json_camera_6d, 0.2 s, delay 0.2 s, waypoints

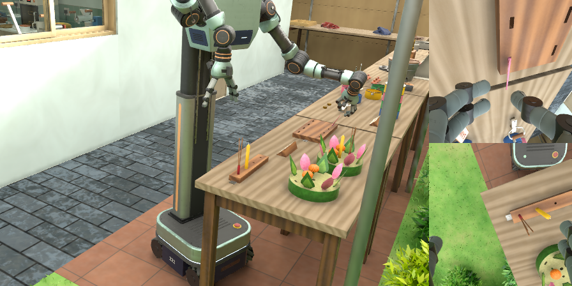R 21 -159 1592, -6 93 37, 74 -21 64, 126, tips 0 -75 146, 12 74 147, -12 74 147. L 680 -169 2258, -5 57 82, -76 -56 34, 22, tips 0 20 146, 12 -19 147, -12 -19 147. Base. Camera 763, 6 -93 -37
{"right": {"position": [0.021, -0.159, 1.592], "rotation": [-0.670, -0.315, 0.672, 0.740, -0.209, 0.640], "gripper": 0.126, "thumb": [0.000, -0.075, 0.146], "index": [0.012, 0.074, 0.147], "middle": [-0.012, 0.074, 0.147]}, "left": {"position": [0.680, -0.169, 2.258], "rotation": [-0.654, 0.605, -0.454, -0.755, -0.559, 0.343], "gripper": 0.022, "thumb": [0.000, 0.020, 0.146], "index": [0.012, -0.019, 0.147], "middle": [-0.012, -0.019, 0.147]}, "base": [0.000, 0.000, 0.000]}

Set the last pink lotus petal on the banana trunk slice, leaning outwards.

{"right": {"position": [0.021, -0.159, 1.593], "rotation": [-0.671, -0.314, 0.672, 0.739, -0.208, 0.640], "gripper": 0.126, "thumb": [0.000, -0.075, 0.146], "index": [0.012, 0.074, 0.147], "middle": [-0.012, 0.074, 0.147]}, "left": {"position": [0.670, -0.149, 2.283], "rotation": [-0.660, 0.594, -0.460, -0.739, -0.626, 0.250], "gripper": 0.022, "thumb": [0.000, 0.020, 0.146], "index": [0.012, -0.020, 0.147], "middle": [-0.012, -0.019, 0.147]}, "base": [0.000, 0.000, -0.001]}
